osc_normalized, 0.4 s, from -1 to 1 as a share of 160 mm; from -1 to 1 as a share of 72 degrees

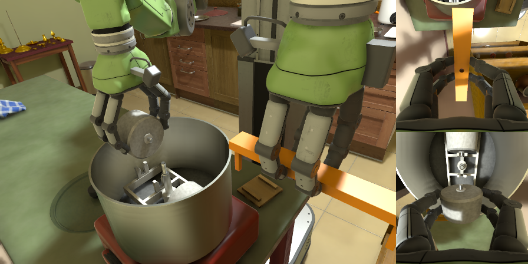R 558 35 280, -1 -1 -100, 100 -9 -1, 72, tips 18 -45 147, 18 43 147, -18 43 146, -18 -45 146. L 567 331 337, 0 0 -100, -99 13 0, 21, tips 18 18 146, 18 -19 146, -18 -19 146, -18 18 146. Base. Camera 801 393 535, -63 -56 -54, -61 78 -10

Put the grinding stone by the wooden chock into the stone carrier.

[0.002, 0.001, -0.247, 0.001, -0.002, -0.024, 0.09, 0.000, 0.000, 0.000, 0.000, 0.000, 0.000, 0.000, 0.000, 0.000, 0.000, 0.000, 0.000, 0.000, 0.000, 0.000, 0.000, 0.000, 0.000, 0.90, 0.000, 0.000, 0.000, 0.000, 0.000, 0.000, 0.000, 0.000, 0.000, 0.000, 0.000, 0.000, 0.000, 0.000, 0.000]
